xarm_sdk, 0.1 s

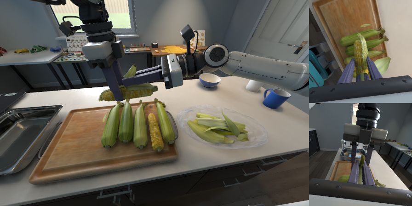R 475 4 278, 22 94 -27, 97 -23 0, 11. L 481 36 228, -2 -8 -100, 97 -22 0, 41. Base. Head -12 41. Camera 153 -17 451, 74 -16 -66, -21 -98 0
right.set_servo_cartesian([474.6, 3.9, 277.6, 179.3, -74.3, 77.3])
right.set_gripper_position(76)
left.set_servo_cartesian([480.7, 35.5, 227.9, -179.9, 4.6, 77.1])
left.set_gripper_position(270)
base.move(0.0, 0.0, 0.0)
head.move(-11.9, 41.0)

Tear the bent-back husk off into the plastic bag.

right.set_servo_cartesian([474.6, 4.1, 277.6, 179.5, -74.3, 77.2])
right.set_gripper_position(36)
left.set_servo_cartesian([480.6, 35.5, 228.6, -180.0, 4.8, 77.1])
left.set_gripper_position(204)
head.move(-12.0, 41.0)
